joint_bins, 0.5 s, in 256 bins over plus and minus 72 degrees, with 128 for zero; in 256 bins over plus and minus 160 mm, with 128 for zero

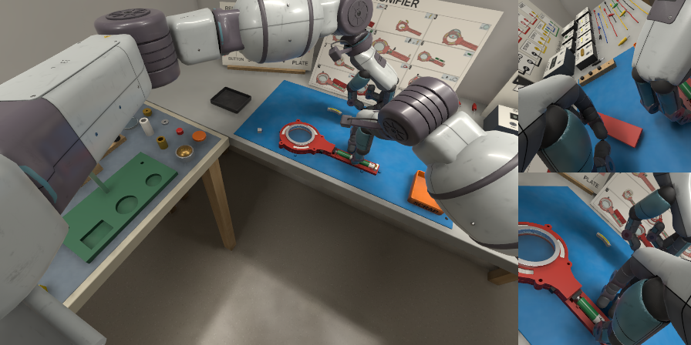R joints 81 31 -59 115 35 -89 51, 692 -1 26, -3 -1 -100, 97 25 -3, 19, tips 20 40 153, 30 83 156, 6 76 154. L joints 108 31 -82 77 104 -61 -45, 835 21 60, 5 1 -100, -12 99 0, 0, tips 24 -43 133, 27 -70 137, 9 -55 82. Torso joints 419. Base. Camera 204 34 500, 53 27 -80, 46 -89 0

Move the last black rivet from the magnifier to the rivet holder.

128 128 128 128 128 128 128 26 129 128 128 128 127 128 128 128 128 131 110 122 129 113 138 148 0 128 128 128 128 128 128 128 128 128 128 128 128 128
